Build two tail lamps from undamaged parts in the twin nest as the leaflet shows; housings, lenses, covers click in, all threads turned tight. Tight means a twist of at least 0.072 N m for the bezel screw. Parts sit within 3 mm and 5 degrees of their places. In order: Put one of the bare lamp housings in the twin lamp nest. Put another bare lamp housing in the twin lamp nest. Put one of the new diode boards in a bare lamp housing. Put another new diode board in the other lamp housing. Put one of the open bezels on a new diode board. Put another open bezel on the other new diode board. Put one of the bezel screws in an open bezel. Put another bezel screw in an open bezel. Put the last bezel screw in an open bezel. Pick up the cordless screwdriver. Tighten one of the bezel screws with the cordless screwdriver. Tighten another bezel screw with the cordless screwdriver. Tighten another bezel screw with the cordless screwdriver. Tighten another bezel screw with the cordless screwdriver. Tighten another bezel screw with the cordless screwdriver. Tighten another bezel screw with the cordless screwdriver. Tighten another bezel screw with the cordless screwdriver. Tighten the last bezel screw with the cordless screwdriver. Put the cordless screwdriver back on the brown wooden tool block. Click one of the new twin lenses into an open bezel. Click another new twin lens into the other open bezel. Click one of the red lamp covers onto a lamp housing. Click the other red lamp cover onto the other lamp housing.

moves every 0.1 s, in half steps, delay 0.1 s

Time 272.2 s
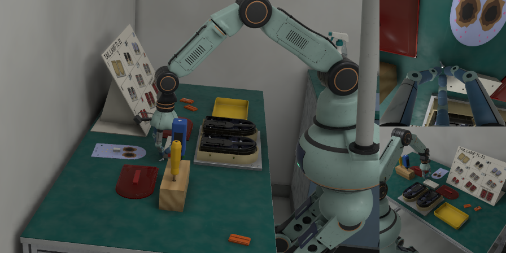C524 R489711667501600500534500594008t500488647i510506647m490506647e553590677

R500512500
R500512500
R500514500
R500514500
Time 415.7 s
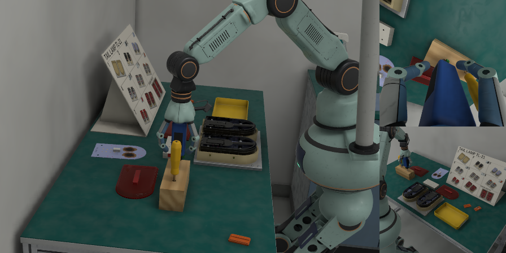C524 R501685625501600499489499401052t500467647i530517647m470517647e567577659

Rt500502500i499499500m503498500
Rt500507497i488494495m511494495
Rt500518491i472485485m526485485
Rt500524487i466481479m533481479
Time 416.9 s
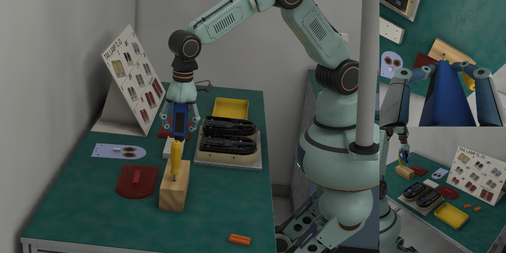C524 R502665627500600499489499401038t500476644i526513645m475513645e575567665

R546476587
R551490593500500500500
R551500593i459479470m540480471
R551506593500500500500
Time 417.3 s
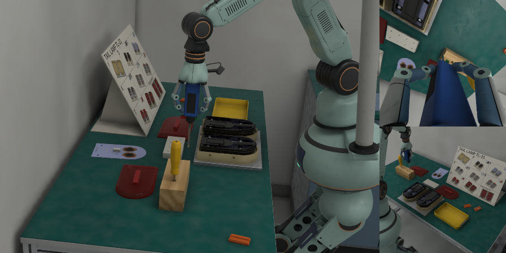C524 R512660646500600499489498401038t500476644i526513645m475513645e587558675

R549510589
R547514588502500501500
R542522578
R533528560502500501500
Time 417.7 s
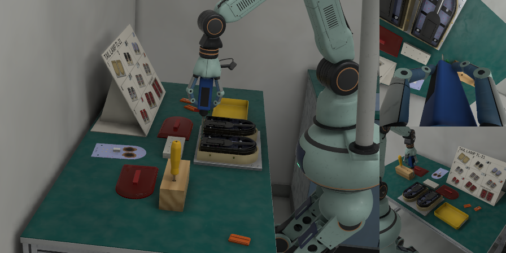C524 R523663665499600498489498401038t500476644i526514645m475513645e596553682

R521530540
R510524518
R502516504
R500506500t500527485i458480470
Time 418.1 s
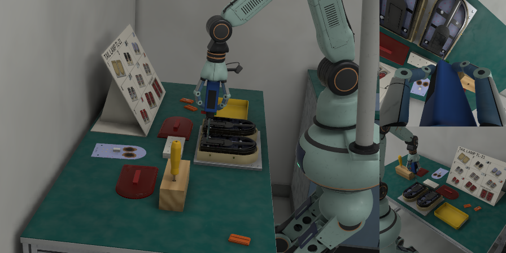C524 R527670672498600498489498401038t500476644i526514645m475513645e596553683

hold
hold
hold
hold
R500504500
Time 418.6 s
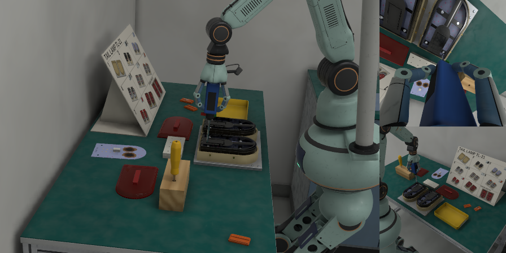C524 R527670672499600499489499401038t500476644i526514645m475513645e595553683

R501508498499500497500
R501512498
R501512498499500497500
R502510501
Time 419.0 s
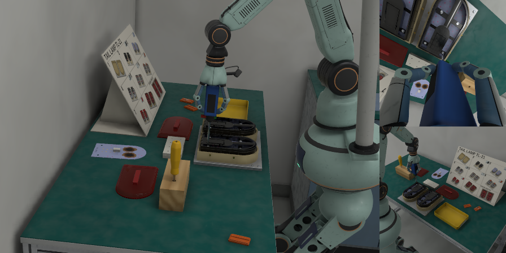C524 R527673672500600499489499401038t500476644i526514645m475513645e593554683

R500506500m541481471
R500512500
R500518500
R502518501
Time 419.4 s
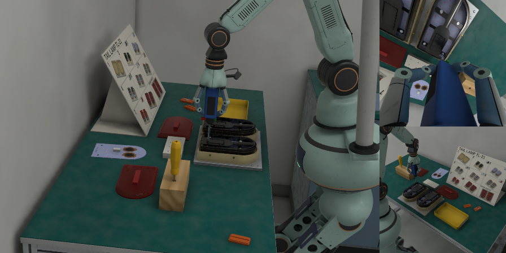C524 R527674672500600498489498401038t500477643i526514645m475514645e592555683

Rt500527484i460478471m539478471
R500516500
hold
hold
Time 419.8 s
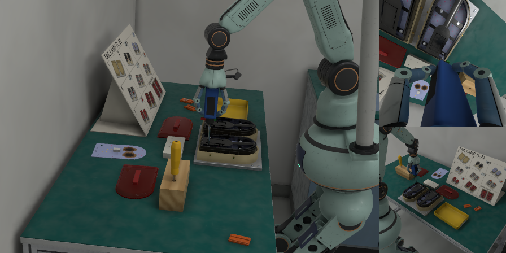C524 R527674672500600498489498401038t500477643i526514645m475513645e592555683

R502516501
hold
R503516499
hold
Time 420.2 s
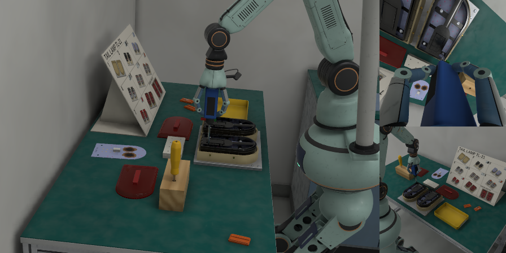C524 R527675672500600498489498401038t500477643i526514645m475513645e592555683

R500516500
hold
R502516501
hold
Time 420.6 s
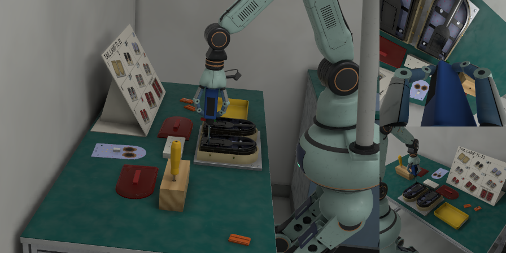C524 R527675672500600498489498401038t500477643i526514645m475513645e592555683

R502516501
hold
R500516500
hold
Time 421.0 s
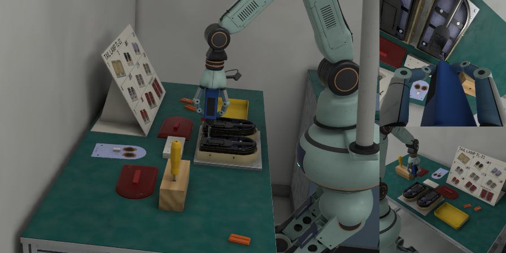C524 R527675672500600498489498401038t500477643i526514645m475513645e592555683

R503516499
R503518499
hold
hold
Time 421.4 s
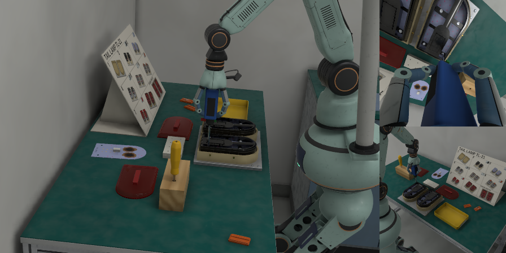C524 R527675672500600498489498401038t500477643i526514645m475513645e592555683

hold
hold
hold
R500512500
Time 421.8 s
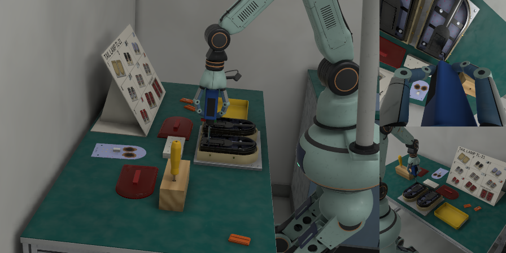C524 R527675672500600498489498401038t500477643i526514645m475513645e591555683

R500506500
R502502501
R502498501
hold
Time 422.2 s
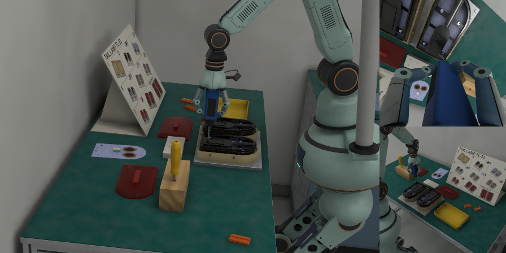C524 R527675672501600498490498401038t500477643i528511645m477515645e592555683

Rt500527485i457481471m536476472
hold
hold
R500498500500490500500i456482471m536475472
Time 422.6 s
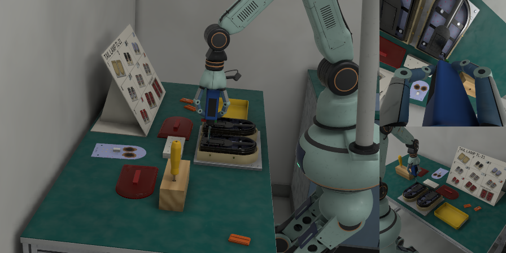C524 R527675672501600498490498401038t500477643i528512645m477515645e592555683

R500498500500478500500
R500500500500476500500
R500498500500480500500
R500498500500488500500i460479471m539479471
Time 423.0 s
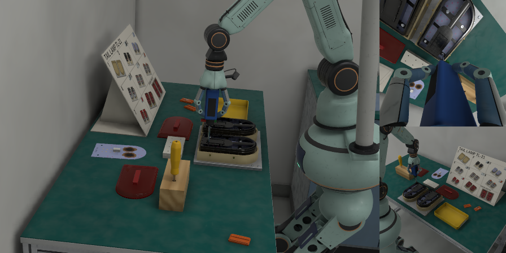C524 R527675672501600498506498400038t500477644i524515645m474511645e592555683

R500498500500494500500
Rt500528484i462477472m541481471
R500496500500498500500
R500496500500496500500
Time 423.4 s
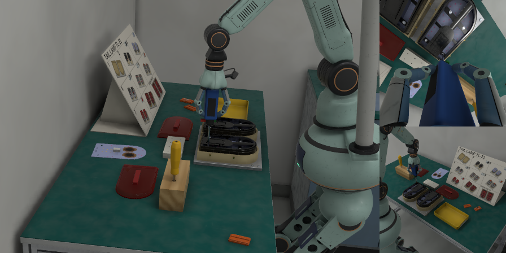C524 R527675672501600498509498400038t500477644i525515645m474511645e592555683

hold
Ri462477472m541481471
R500498500
hold
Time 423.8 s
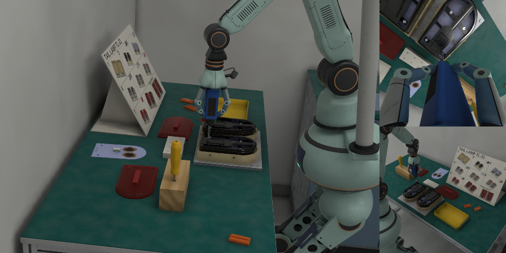C524 R527675672501600498511498401038t500477644i525514645m474511645e592555683

hold
R500488500
R501476503
R502464518500504500500i462477472m541482471
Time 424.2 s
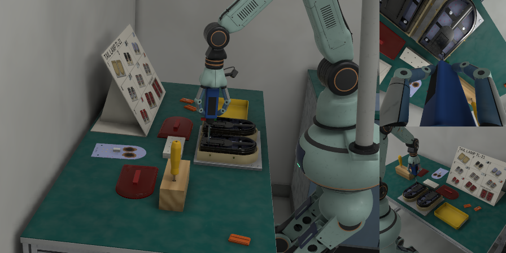C524 R527672672501600498511498401038t500477644i525514645m474512645e593554683

R505458537500512500500
R507468555500518500500
R507484567500522500500
R508502565500522500500
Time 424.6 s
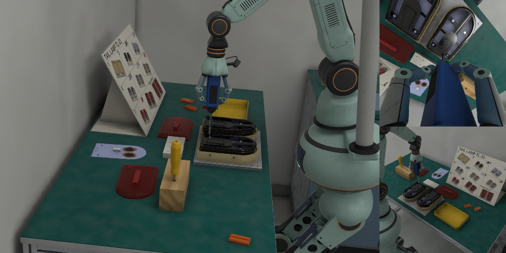C524 R528666683500600498498498400038t500477644i526513645m475513645e598552686

R505512554500518500500
R503514533503510499500
R501514513503504499500
R502510501
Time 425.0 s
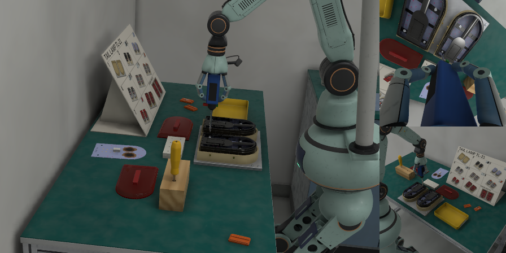C524 R529669691501600498490498401038t500477644i526513645m475513645e597553688

hold
hold
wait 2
R500504500499500502500
R499508502
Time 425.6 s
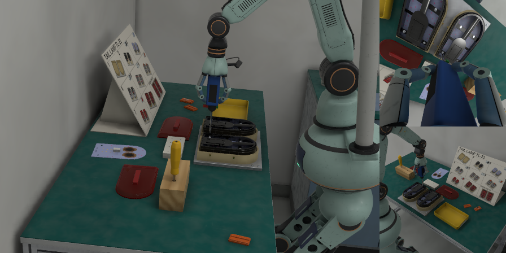C524 R529670691500600499490499401038t500477644i526513645m475513645e597553688

R502512501497500501500
R502512501
R500508500499500502500
R500506500
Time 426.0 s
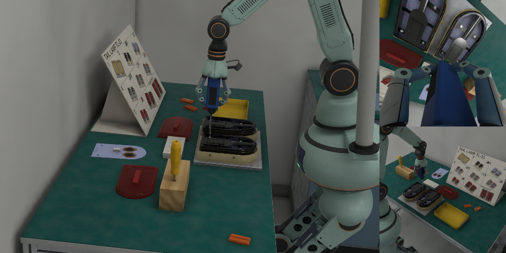C524 R529673691500600497490497401038t500477644i526513645m475513645e595553688

R500512500
R500518500
R500516500
R500516500t500527485i460479472m539479471
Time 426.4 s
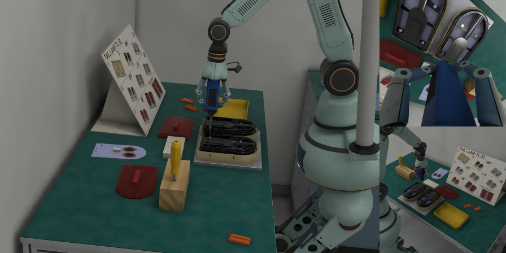C524 R529674691499600497490497401038t500477643i527513645m476513645e594554688

hold
hold
hold
R500518500
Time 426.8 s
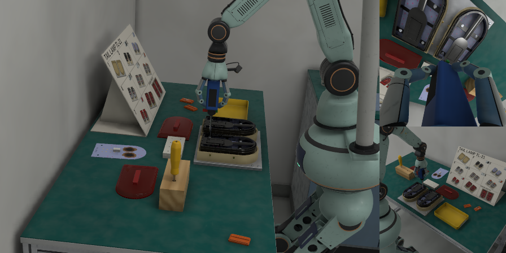C524 R529674691499600497490497401038t500477643i526514645m475513645e594554688

hold
hold
hold
hold
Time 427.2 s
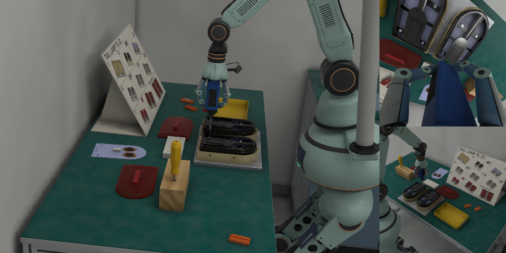C524 R529675691499600497490497401038t500477643i526514645m475513645e594554688

R499518497
hold
hold
hold
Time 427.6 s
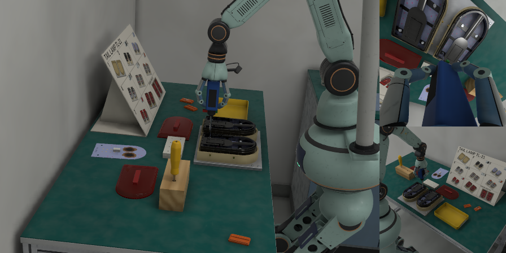C524 R529675691499600497490497401037t500477643i526514645m475513645e594554688

hold
R500518500
hold
hold
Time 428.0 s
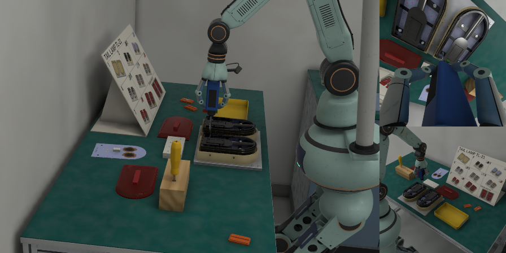C524 R529675691499600497490497401038t500477643i526514645m475513645e594554688

hold
hold
hold
R500518500
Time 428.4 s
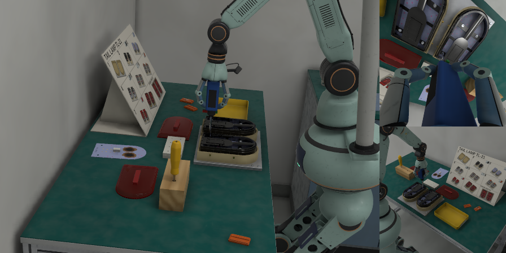C524 R529675691499600497490497401038t500477643i526514645m475513645e594554688

hold
R501516498
R501512498
R500506500
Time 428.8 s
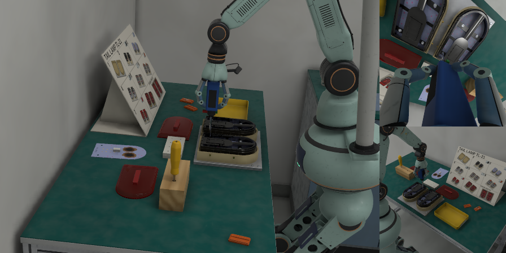C524 R529675691499600497490497401037t500477643i527513645m476513645e594554688

R500502500
R501500498
R501498498i456483471m535475472
hold
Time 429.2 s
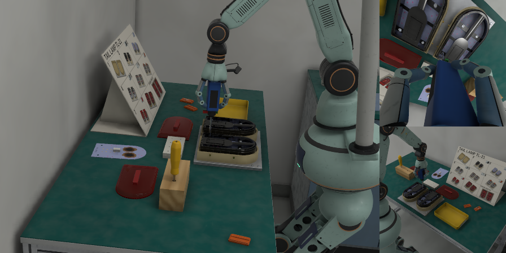C524 R529675691499600497491497400038t500477643i530509645m479516645e594554688

Ri454485471m533474473
hold
hold
hold
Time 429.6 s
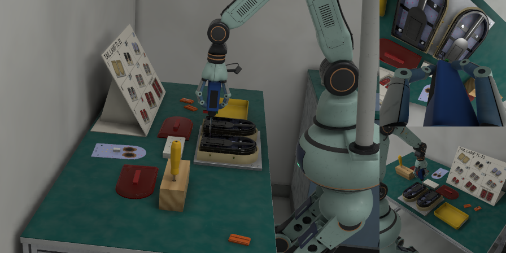C524 R529675691499600497490497401038t500477643i529511645m478514645e594554688

R500500500499494502500
R500500500499486502500
R500500500500484500500
R500500500500486500500
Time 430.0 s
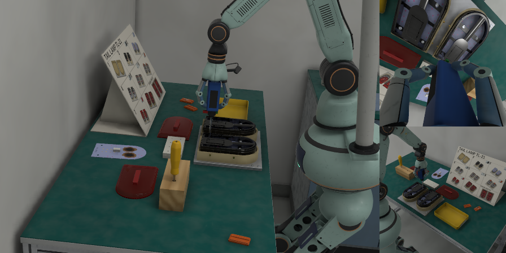C524 R529675691499600497497497400038t500477643i527513645m476513645e594554688

R498498499500492500500
R500498500500496500500m538478471
R500498500500496500500
R500496500i460479472m539479471
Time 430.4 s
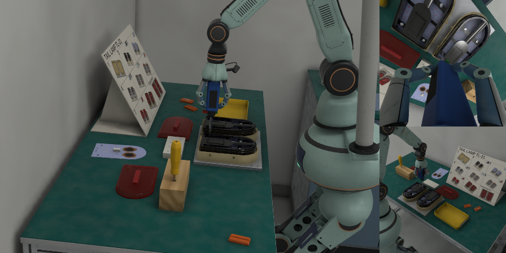C524 R529675691500600497504497400037t500477643i525514645m474511645e594554688

R500496500500498500500
R500496500499498502500
hold
R500498500500500500500m540480471
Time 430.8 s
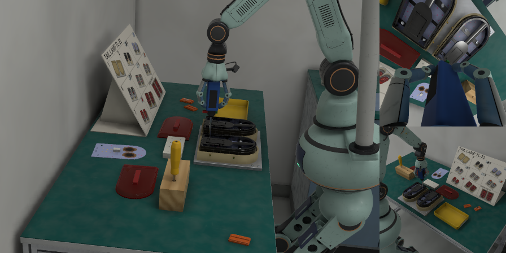C524 R529675691499600497506497400037t500477643i525514645m474511645e594554688

hold
hold
Ri461478472m540481471
R500490500
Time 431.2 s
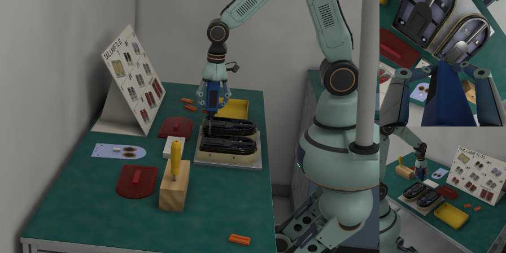C524 R529675691500600497506497400038t500477643i525514645m474511645e594554688

R500480500
R502470511500502500500
R505460529500506500500
R506464549500512500500
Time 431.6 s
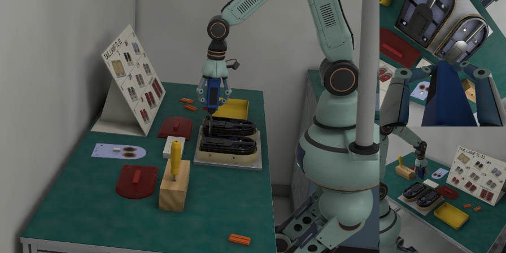C524 R529670692500600497505497400037t500477643i526514645m475512645e598552688

R508478568500516500500
R506494571500518500500
R506506564500516500500i461477472m540481471
R505514547500510500500
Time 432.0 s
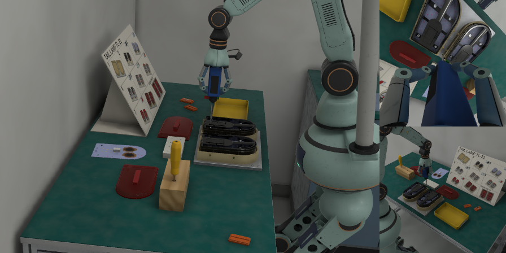C524 R530667706499600496493496400037t500477643i526514645m475512645e598552692

R502516523501506498500
R501512506
R500506500502500501500
hold
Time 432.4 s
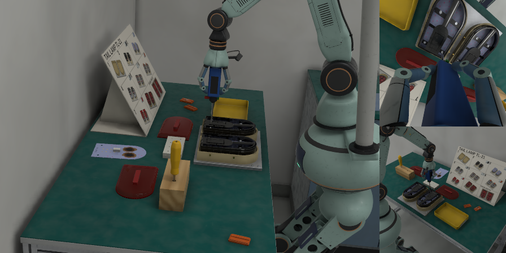C524 R531670711500600496489496401037t500477643i527513645m476513645e597553693

hold
hold
hold
R500504500
R500508500
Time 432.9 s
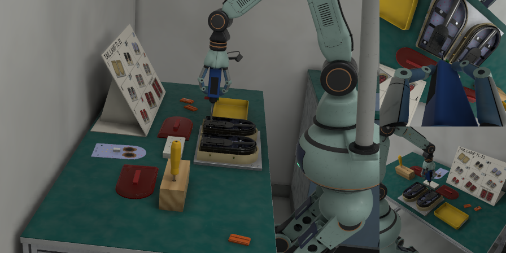C524 R531670711499600497489497401037t500477643i527513645m476513645e596553693

R500510500
R500510500
R500510500
R500510500
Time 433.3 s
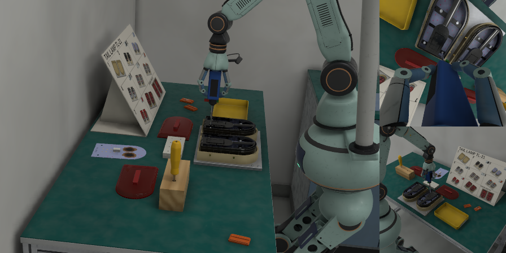C524 R531673711499600497489497401037t500477643i527513645m476513645e595554693

R500514500498500499500
R500518500
R502518501
Ri459480472m538479472
